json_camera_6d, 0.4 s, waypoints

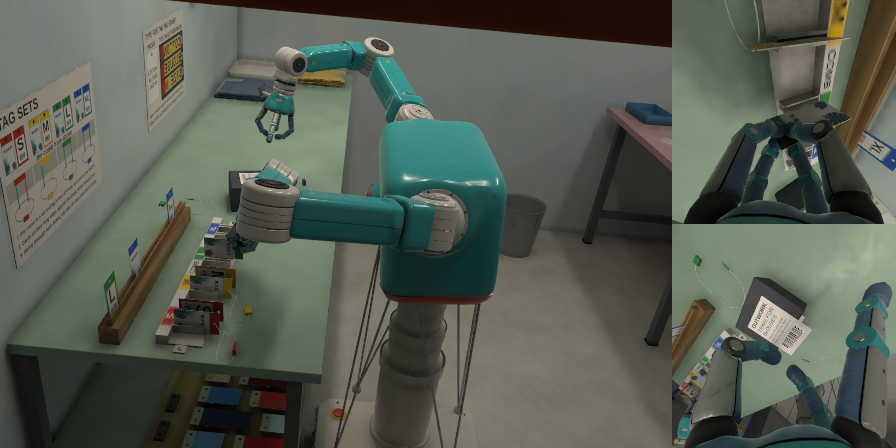R -179 -241 1730, -27 91 30, 96 26 8, 13, tips 0 -13 111, 94 0 111, 0 13 111, -96 0 108. L -222 50 1422, -47 67 58, -75 4 -66, 3, tips 0 9 121, 7 0 122, 0 -7 123, -5 0 124. Base. Camera 788, 8 -88 -46
{"right": {"position": [-0.179, -0.241, 1.730], "rotation": [0.005, -0.315, 0.949, 0.961, 0.262, 0.082], "gripper": 0.013, "thumb": [0.000, -0.013, 0.111], "index": [0.094, 0.000, 0.111], "middle": [0.000, 0.013, 0.111], "ring": [-0.096, 0.000, 0.108]}, "left": {"position": [-0.222, 0.050, 1.422], "rotation": [0.462, 0.745, -0.481, -0.753, 0.043, -0.657], "gripper": 0.003, "thumb": [0.000, 0.009, 0.121], "index": [0.007, 0.000, 0.122], "middle": [0.000, -0.007, 0.123], "ring": [-0.005, 0.000, 0.124]}, "base": [0.000, 0.000, 0.000]}

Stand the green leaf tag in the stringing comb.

{"right": {"position": [-0.179, -0.241, 1.730], "rotation": [0.005, -0.315, 0.949, 0.961, 0.263, 0.083], "gripper": 0.014, "thumb": [0.000, -0.014, 0.111], "index": [0.097, 0.000, 0.108], "middle": [0.000, 0.013, 0.111], "ring": [-0.096, 0.000, 0.108]}, "left": {"position": [-0.223, 0.065, 1.435], "rotation": [0.448, 0.745, -0.494, -0.762, 0.029, -0.647], "gripper": 0.000, "thumb": [0.000, 0.006, 0.119], "index": [-0.001, 0.000, 0.118], "middle": [0.000, 0.005, 0.116], "ring": [0.009, 0.000, 0.116]}, "base": [0.000, 0.000, 0.000]}
